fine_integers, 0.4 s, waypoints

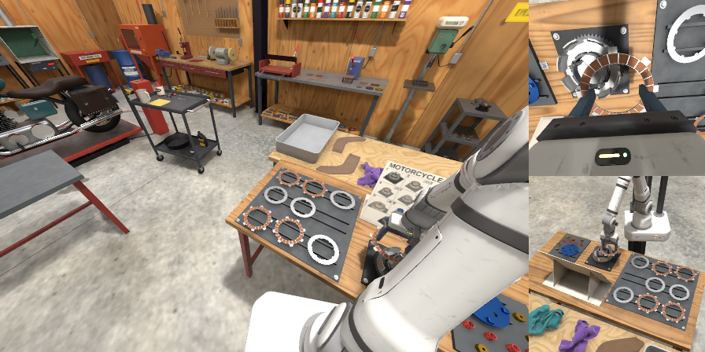R 378 -236 984, -1 0 -100, 37 93 0, 80. Base. Camera 6 164 1584, 73 12 -68, 17 -99 0
37825,-23628,98420,-5936,-30785,-44,7970,0,0,0

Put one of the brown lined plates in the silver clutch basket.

33412,-28136,98153,-6077,-30789,83,8300,5,0,-1
